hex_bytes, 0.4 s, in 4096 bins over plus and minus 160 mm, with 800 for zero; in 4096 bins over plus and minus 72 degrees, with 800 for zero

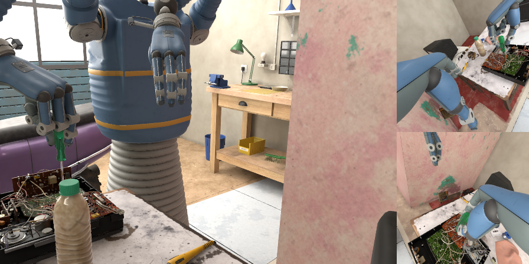R -350 229 807, 12 98 14, 94 -7 -34, 6, tips 27 53 197, 30 100 199, 11 71 102, -18 61 94. L -113 146 1046, 0 100 0, -19 0 98, 154, tips 26 17 196, 37 -167 198, 7 -168 200, -22 -169 194. Camera 464, 1 25 97, 100 -2 0

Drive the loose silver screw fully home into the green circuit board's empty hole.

7EC7EA8039058602D0FF68008008008008008008008008008008008008057FF800800800800000800800800800800800800800800800800800
